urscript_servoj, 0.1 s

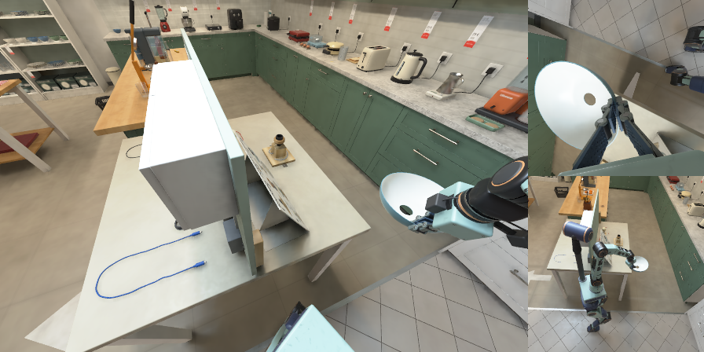R joints 7 1 16 127 4 34 80, 449 80 213, 30 9 -95, -91 -27 -31, 2. Torso joints 394. Base. Head 48 47. Camera -26 194 670, 46 51 -73, 74 -67 0
servoj([0.1182, 0.0240, 0.2805, 2.2108, 0.0676, 0.5940, 1.3900])
rq_move(251)
set_torso([0.394])
set_base([0.000, 0.000, 0.0000])
set_head([0.8368, 0.8213])

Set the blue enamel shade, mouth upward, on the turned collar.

servoj([0.1193, 0.0132, 0.2803, 2.2213, 0.0762, 0.5831, 1.3829])
rq_move(254)
set_base([0.051, -0.004, 0.0468])
set_head([0.8355, 0.8215])
